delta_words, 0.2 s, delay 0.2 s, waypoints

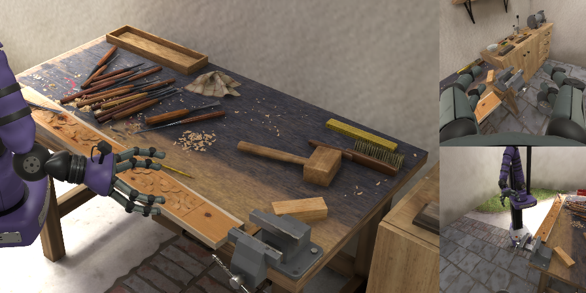R -123 874 1106, 96 28 10, 5 18 -98, 105, tips 18 -61 147, 18 60 147, -18 60 147, -18 -60 147. Camera 1204, 0 58 82, 100 -1 0

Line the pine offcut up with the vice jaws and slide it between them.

R right 39 down 14 away 30 tipnear 2 ccw 1 tipleft 5 close 14t500505500i500489500m500489500r500511500
